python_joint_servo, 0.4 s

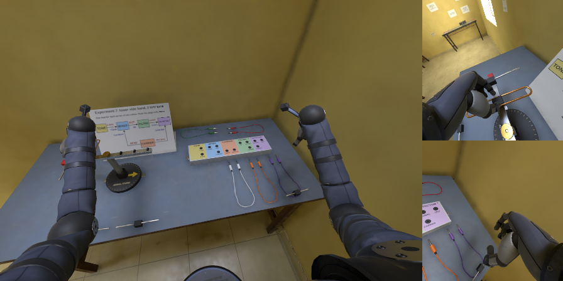R joints 22 35 4 100 2 -104 54, 517 -501 259, 0 0 -100, 42 -91 0, 25, tips 16 19 107, 16 74 107, 6 44 74, -10 41 66, -22 39 59. L joints 43 12 0 70 -26 -92 84, 670 422 241, 31 1 -95, 2 -100 0, 9, tips 15 -29 124, 15 -63 126, 7 -43 74, -10 -40 66, -21 -39 59. Torso joints 880. Base. Head -12 45. Camera 129 -17 754, 69 -15 -71, -21 -98 0
right.servo_j([0.384, 0.616, 0.070, 1.754, 0.039, -1.816, 0.940])
right.gripper.move(0.025)
right.move_thumb(0.016, 0.019, 0.107)
right.move_index(0.016, 0.074, 0.107)
right.move_middle(0.006, 0.044, 0.074)
right.move_ring(-0.010, 0.041, 0.066)
right.move_little(-0.022, 0.039, 0.059)
left.servo_j([0.753, 0.206, -0.007, 1.216, -0.462, -1.612, 1.475])
left.gripper.move(0.009)
left.move_thumb(0.015, -0.029, 0.124)
left.move_index(0.015, -0.063, 0.126)
left.move_middle(0.007, -0.043, 0.074)
left.move_ring(-0.010, -0.040, 0.066)
left.move_little(-0.021, -0.039, 0.059)
torso.move(0.880)
base.move(0.000, 0.000, 0.000)
head.move(-0.208, 0.793)

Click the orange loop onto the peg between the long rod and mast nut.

right.move_thumb(0.016, 0.019, 0.106)
right.move_index(0.017, 0.075, 0.107)
right.move_middle(0.007, 0.044, 0.074)
right.move_little(-0.021, 0.039, 0.059)
left.servo_j([0.749, 0.205, -0.006, 1.212, -0.463, -1.604, 1.480])
left.gripper.move(0.000)
left.move_thumb(0.014, -0.036, 0.124)
left.move_index(0.016, -0.053, 0.126)
left.move_little(-0.022, -0.040, 0.058)
